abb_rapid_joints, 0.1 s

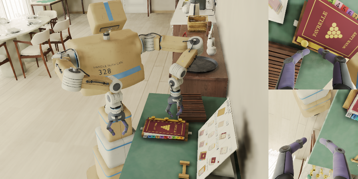R joints 96 7 -111 103 -69 1 118, 330 -102 136, 0 0 -100, 39 92 0, 36, tips 0 -27 146, 0 26 147. L joints 95 43 -122 120 -63 -11 -119, 307 291 102, 1 0 -100, -22 -98 0, 23, tips 0 22 145, 0 -18 145. Torso joints 583. Base. Camera 1366 -467 1007, -79 37 -48, 45 89 -6
T_ROB_R: MoveAbsJ [95.6,7.1,-110.8,103.0,-69.3,0.6,118.1], vmax, fine, tool0;
T_ROB_R: g_MoveTo 35.9;
T_ROB_R: Set_thumb [0.0,-26.6,146.1];
T_ROB_R: Set_index [0.0,25.9,146.6];
T_ROB_L: MoveAbsJ [95.1,42.8,-121.5,119.5,-63.2,-10.9,-119.3], vmax, fine, tool0;
T_ROB_L: g_MoveTo 22.9;
T_ROB_L: Set_thumb [0.0,21.7,145.0];
T_ROB_L: Set_index [0.0,-17.8,144.9];
Set_torso [583.1];
Set_base [0.0,0.0,0.0];

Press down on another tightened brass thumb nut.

T_ROB_R: MoveAbsJ [95.6,7.1,-110.8,102.9,-69.3,0.7,118.0], vmax, fine, tool0;
T_ROB_R: Set_thumb [0.0,-27.3,146.1];
T_ROB_R: Set_index [0.0,26.7,146.5];
T_ROB_L: MoveAbsJ [92.9,36.2,-119.1,126.1,-66.2,-14.2,-93.7], vmax, fine, tool0;
T_ROB_L: g_MoveTo 36.2;
T_ROB_L: Set_thumb [0.0,26.2,146.2];
T_ROB_L: Set_index [0.0,-26.5,147.0];
Set_base [-0.1,0.1,0.0];
